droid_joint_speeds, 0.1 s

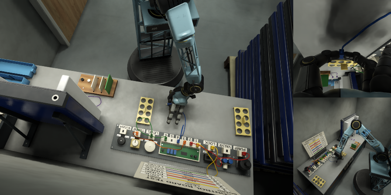R joints 10 46 23 117 -70 45 76, 639 -33 49, 5 -43 -90, 99 -10 10, 7, tips 0 -18 157, 30 124 157, 0 13 159, -30 127 155. Torso joints 465. Base. Camera 993 -209 1140, -36 3 -93, 15 99 -3

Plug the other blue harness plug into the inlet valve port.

[0.43, -0.23, 0.29, -0.18, 0.98, -0.43, -1.09, 1.00, 0.000, 0.000, 0.000, 0.000, 0.000, 0.000, 0.000, 0.000, 0.000, 0.000, 0.000, 0.000, 0.001, 0.000, 0.000, 0.00]
